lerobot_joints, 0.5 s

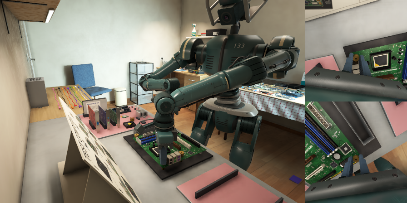R joints 40 42 -61 125 -124 102 111, 327 -153 57, -1 0 -100, -65 -76 0, 19. L joints 86 -7 -118 39 -70 70 0, 573 -6 57, 0 0 -100, -68 -73 0, 19. Torso joints 419. Base. Camera 1000 319 443, -71 -63 -31, -66 75 1
{"right_j1.pos": 39.6, "right_j2.pos": 42.4, "right_j3.pos": -61.4, "right_j4.pos": 125.2, "right_j5.pos": -123.9, "right_j6.pos": 101.8, "right_j7.pos": 110.6, "right_grip.pos": 17, "left_j1.pos": 85.8, "left_j2.pos": -7.0, "left_j3.pos": -118.3, "left_j4.pos": 38.7, "left_j5.pos": -70.2, "left_j6.pos": 69.8, "left_j7.pos": 0.1, "left_grip.pos": 17, "t1.pos": 419.0, "forward.pos": 0.0, "left.pos": 0.0, "turn_left.pos": 0.0}

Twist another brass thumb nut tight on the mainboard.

{"right_j1.pos": 39.7, "right_j2.pos": 42.1, "right_j3.pos": -61.5, "right_j4.pos": 125.1, "right_j5.pos": -124.2, "right_j6.pos": 101.8, "right_j7.pos": 111.1, "right_grip.pos": 30, "left_j1.pos": 85.7, "left_j2.pos": -7.2, "left_j3.pos": -118.2, "left_j4.pos": 38.2, "left_j5.pos": -70.1, "left_j6.pos": 70.1, "left_j7.pos": -0.2, "left_grip.pos": 31, "t1.pos": 419.0, "forward.pos": 0.0, "left.pos": 0.0, "turn_left.pos": 0.0}
